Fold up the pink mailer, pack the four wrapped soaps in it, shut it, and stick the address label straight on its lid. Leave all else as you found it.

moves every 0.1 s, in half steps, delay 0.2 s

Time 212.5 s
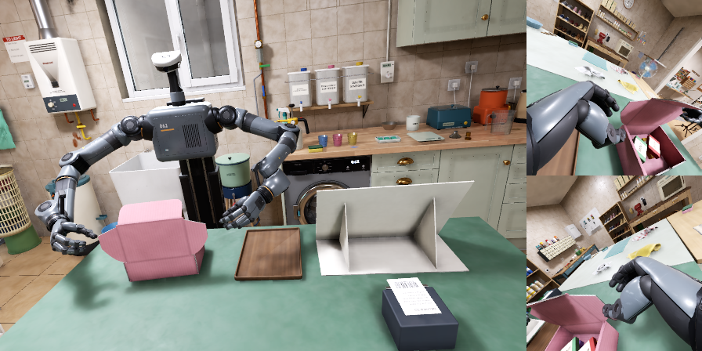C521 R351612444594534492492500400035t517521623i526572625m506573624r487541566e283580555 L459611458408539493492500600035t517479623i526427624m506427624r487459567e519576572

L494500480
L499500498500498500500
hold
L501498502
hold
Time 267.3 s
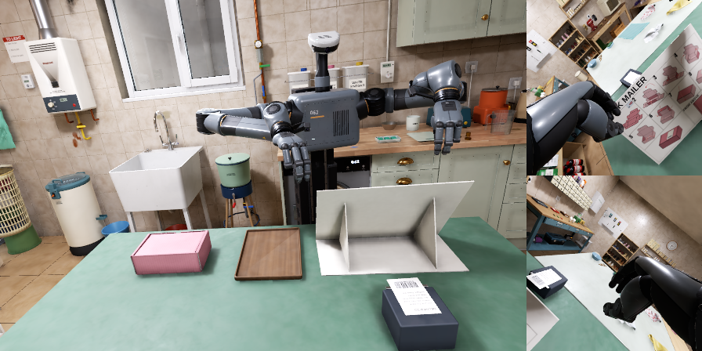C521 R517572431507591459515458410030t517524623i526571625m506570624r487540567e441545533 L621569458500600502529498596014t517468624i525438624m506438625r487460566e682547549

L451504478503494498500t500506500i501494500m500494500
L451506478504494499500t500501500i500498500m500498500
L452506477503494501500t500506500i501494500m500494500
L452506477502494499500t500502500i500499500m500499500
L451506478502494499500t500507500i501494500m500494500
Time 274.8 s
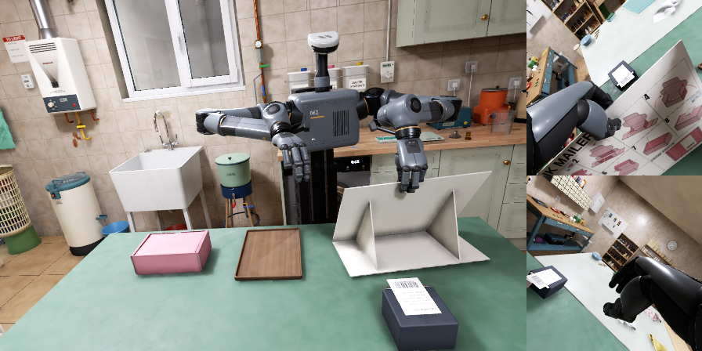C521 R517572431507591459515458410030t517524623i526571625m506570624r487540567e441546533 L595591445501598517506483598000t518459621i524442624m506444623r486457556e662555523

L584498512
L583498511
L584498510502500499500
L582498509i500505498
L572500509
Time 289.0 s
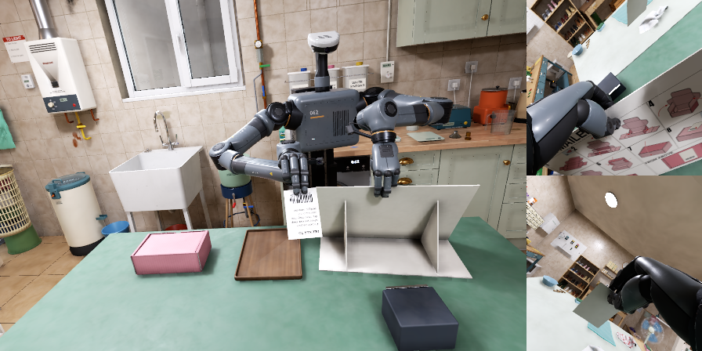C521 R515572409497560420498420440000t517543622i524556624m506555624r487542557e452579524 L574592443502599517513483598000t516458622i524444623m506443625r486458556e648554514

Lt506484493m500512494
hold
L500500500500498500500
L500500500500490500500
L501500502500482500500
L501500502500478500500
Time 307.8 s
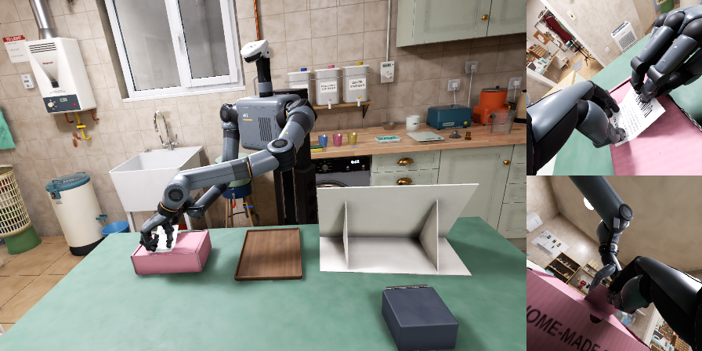C521 R401626480494544410498410456000t517542622i524554624m506555624r486543556e442623610 L400630458501600500600499504031t517478623i526429624m506430624r487460567e507572486

R499496498t500499500 L502508499m500498501
R499496498t500500499
Rt500499500i500501500m500501500 Lm500497501
R498496497t500499500i500502500m500502500
Rt500492500i501508500m500508500r500499503
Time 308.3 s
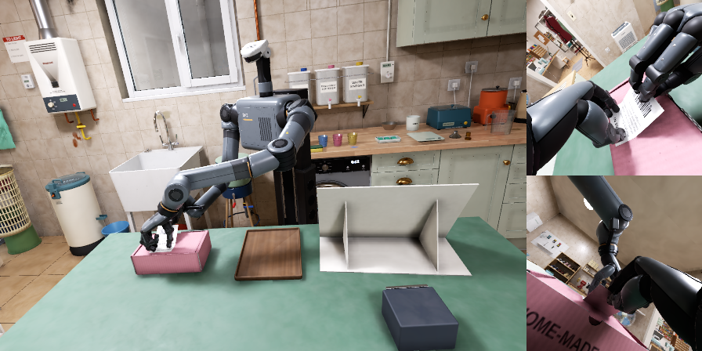C521 R401626480494544410498410456000t517540623i524555624m506556624r486543556e441623610 L400630458501600500600499504032t517478623i526430625m506430624r487460567e507572486

R499498498t500489500r500499505 Li500498500
Rt500487501i501506501r500499505
R499500498t500490501i500503501r500499505
Rt500493501r500499505
Rm500501501r500499505
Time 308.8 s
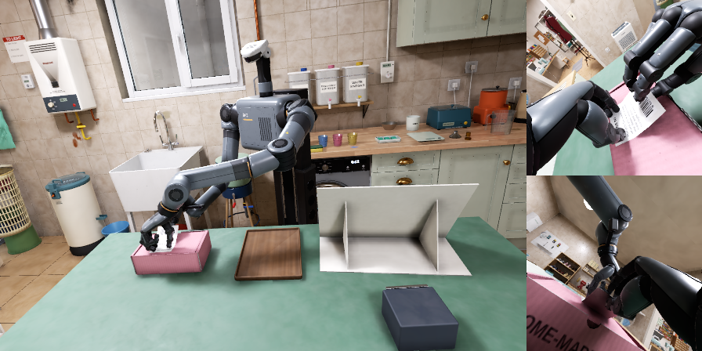C521 R401625479494544410498410456019t517529623i525564625m506564624r487542561e441623610 L400630458501600500600499504032t517478623i526429625m506429624r487460567e507572486

Lm500497502
Rt500501500r500499502
R497502499
R496504498t500503500 Lm500496502
Rt500503500
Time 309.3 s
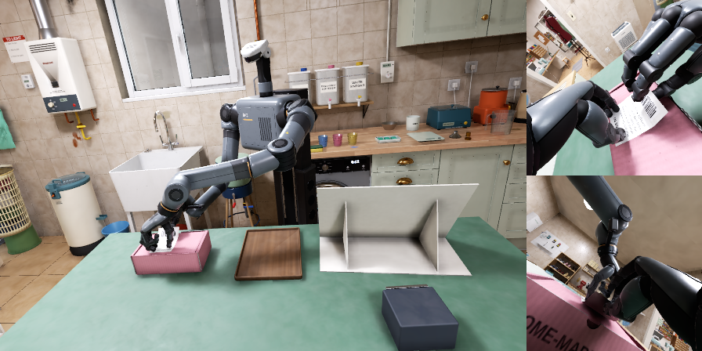C521 R401625479494544410498410456024t517524624i525564625m506565625r487540567e441623610 L400630458501600500600499504032t517478623i526428625m506430624r487460567e507572486

Rt499503500
hold
Rt499502500
Ri500501500
R498496508t499500500 Lm500495502
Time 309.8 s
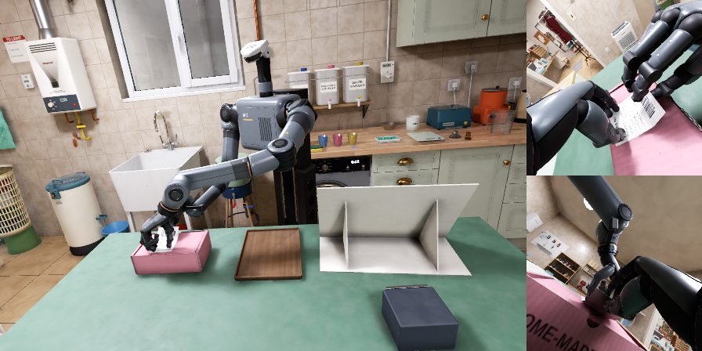C521 R401625479494544410498410456020t518528624i525564625m506565625r487540567e441623609 L400630458501600499600499504032t517478623i526428625m506430625r487460567e507572486

R499490520t498500500 Li500501500
R500486529t498499500i500501500m500501500
R502484530t500501500i500499500m500500499
R504490534504500499500t501500500i500499500
R510502539513500498500t501501500i500498500m500499500
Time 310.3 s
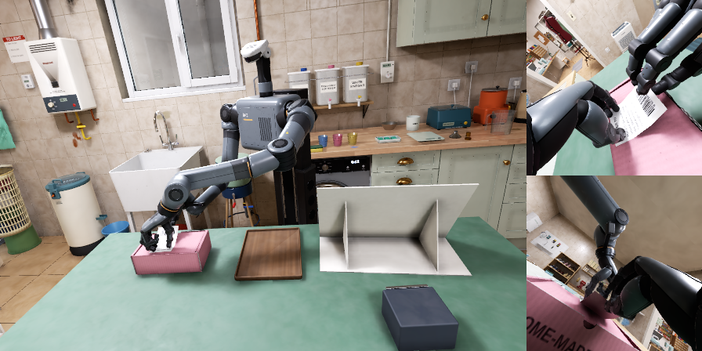C521 R402622484494544410498410456020t516529624i525565625m506565625r487540567e440624616 L400630458501600499600499504032t517478623i526429625m506430625r487460567e507572486

R516512545520500498500t501503499i500498499m500499500
R520516547523500499500t501508498i500496499m500497499r500500498 Lm500494502
R515514536519500499500t500501500i500499500m500499500r500501500
R507508514i500501500r500500501
Rr500500501
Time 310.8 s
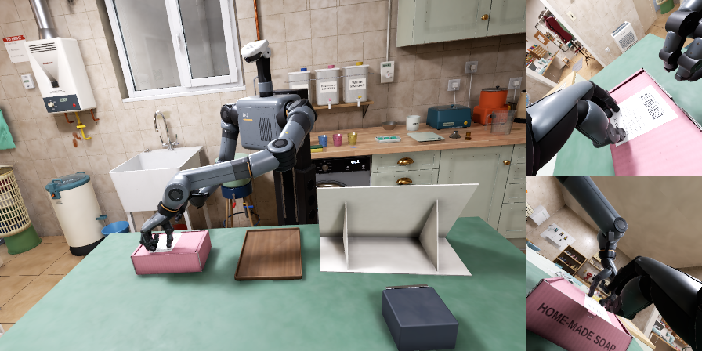C521 R406624496494557418497418443013t517533623i525562624m506563624r487540566e430622633 L400630458501600499600499504032t517478623i526429625m506429625r487460567e507572486

Ri500501500
hold
R497518499509498499500
R494548499520498498500
R492566498528498498500
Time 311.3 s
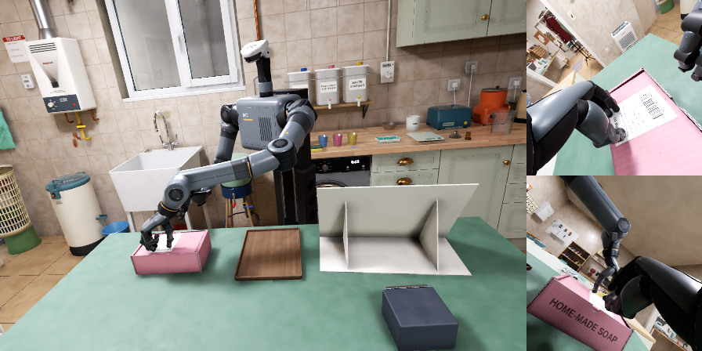C521 R407625497495560420497420441016t517531624i525563624m506563624r487540567e427621634 L400630458501600499600499504032t517478623i526429625m506429625r487460567e507572486

R492566496526498499500
R492558488519498499500
R496548483
R499532484 L502508511
R502516492 L502508528
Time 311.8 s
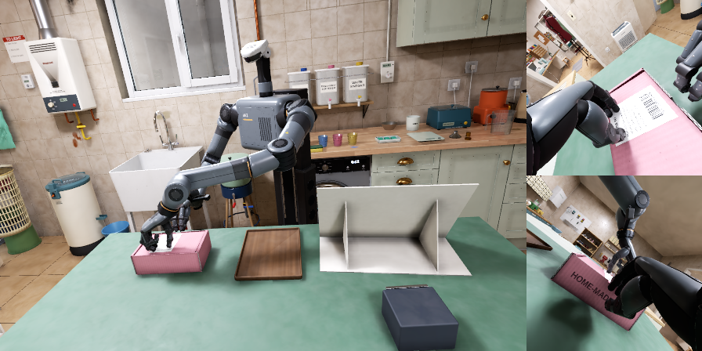C521 R405640496497574433497433426016t517531624i525563624m506563624r487540567e415615633 L400630458501600499600499504032t517478623i526429625m506429625r487460567e507572486

L502508542
L502508549e514502495
L502508552m500497501e514500495
L504508551
L504508551m500499500
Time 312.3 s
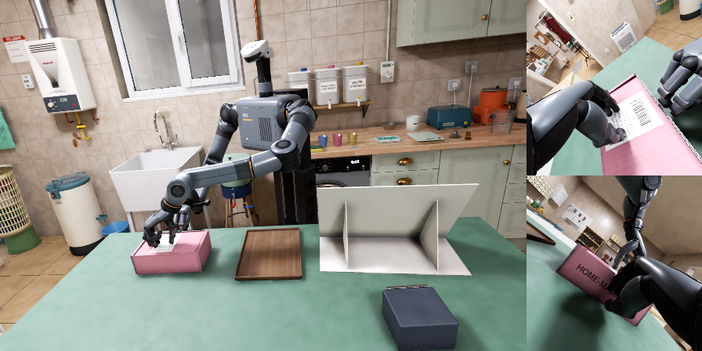C521 R406644494497574433497433426016t517531624i525563624m506563624r487540567e418617630 L400630465501600499600499504034t517478623i526429625m506426625r487460567e510573485

L504508551502502499500
L503508537m500501500
L503506518
hold
Lm500501500
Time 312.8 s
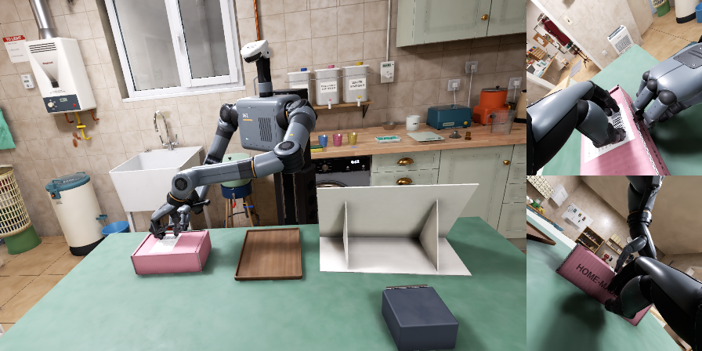C521 R405644494497574433497433426016t517531624i525563624m506563624r487540567e417617630 L401631477501600499600499503033t517478623i526429625m506426625r487460567e513574485

hold
Lm500502501
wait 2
R501500502 Lm500502500
hold
R500500500
hold
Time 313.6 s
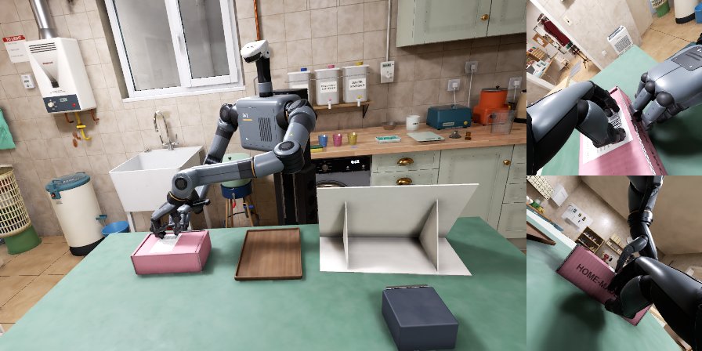C521 R405644495497574433497433426016t517531624i525563624m506563624r487540567e417617630 L400631478501600499600499503032t517478623i526429625m506428625r487460567e513574485

R499494503 L504500499
R495476518500496500500 L507478500502500496500
R492458530501494502500t500497500i500502500m500502500 L515452494503498498500t500501500i500498500m500500499
R487452526503496501500 L537438479501492502500m500499500
R483454514504498499500t500497500i500503500m500503500 L563442464501486504500t500502500i500497500m500497500
R483458504504500499500t500497500i500503500m500503500 L574444456500486507500
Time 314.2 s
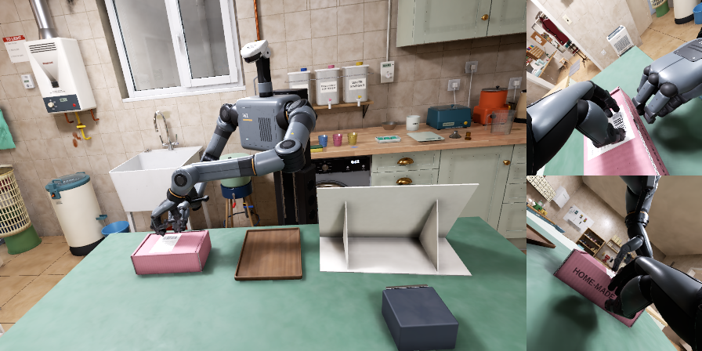C521 R404638499499575434499434425018t517530624i525564624m506564624r487540567e408610636 L403624477502600501600498504033t517478623i526428625m506429624r487460567e518571482

R482458503506500501500t500497500i500503500m500503500 L575446453500486507500t500503500i500498500m500496500e581472488
R481460504506500501500t500496500i500504500m500504500 L571446456500484507500m500498500e578468493
R479458505504500499500 L563450461500486507500e571468497
R480458506506500498500t500495500i500505500m500504500 L536470478499492503500
R480458506507500500500t500497500i500503500m500502500 L512490492
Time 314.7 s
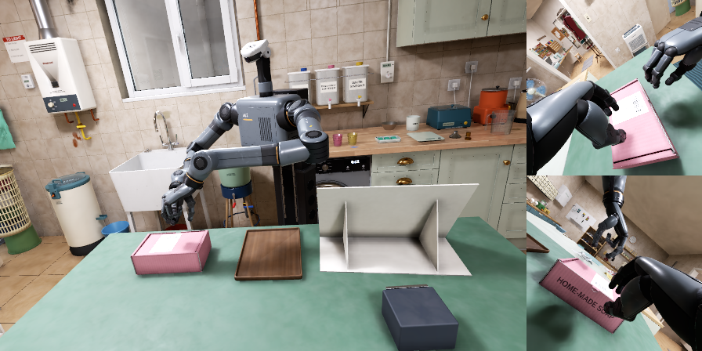C521 R400628500499578437499437422026t517525624i525568624m506568624r487540567e396597637 L420611466495600500598505517039t517481623i526426625m506425625r487460567e536565479

R479460505506500501500t500495500i500505500m500505500
R481462504504500499500
R489476502m500503500
hold
hold
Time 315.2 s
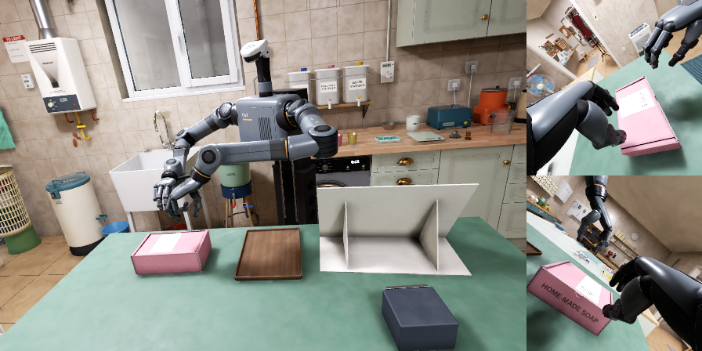C521 R394616502499581441499441419039t516519624i526575625m506575625r487540567e386579637 L425607463494600499598506520040t517481623i526425625m506425625r487460567e541563479

hold
hold
hold
R500500500
L498500501
hold
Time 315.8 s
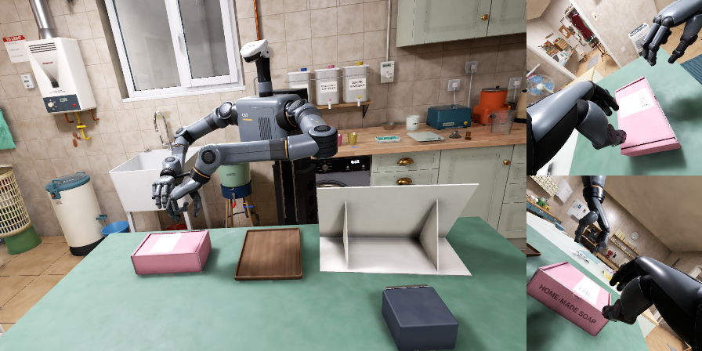C521 R394616502499581441499441419040t516519624i526575625m506575625r487540567e386579637 L425607463494600499598506520040t517481623i526425625m506425625r487460567e541563479

hold
hold
hold
hold
hold
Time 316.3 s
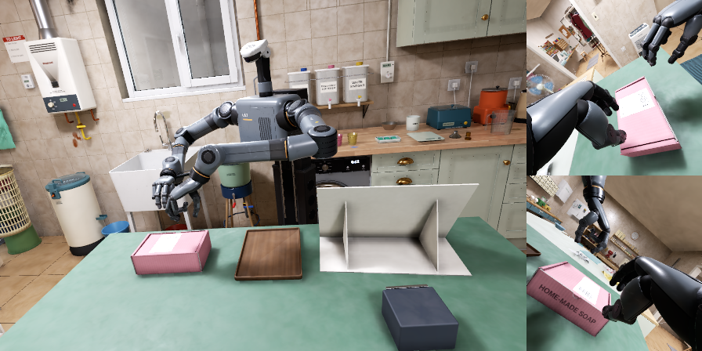C521 R394616502499581441499441419040t516519624i526575625m506575625r487540567e386579637 L425607463494600499598506520040t517481623i526425625m506425625r487460567e541563479

hold
hold
hold
hold
hold
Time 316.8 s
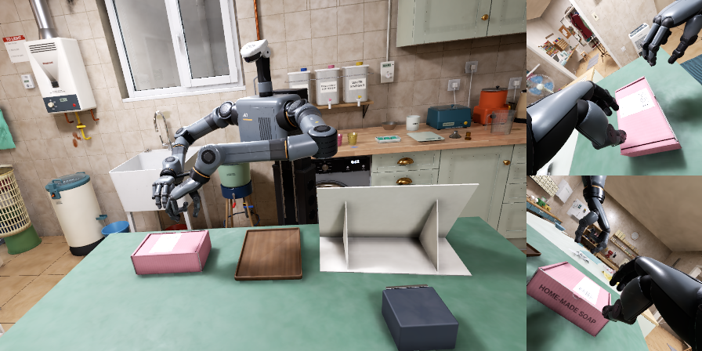C521 R394616502499581441499441419040t516519624i526575625m506575625r487540567e386579637 L425607463494600499598506520040t517481623i526425625m506425625r487460567e541563479

done
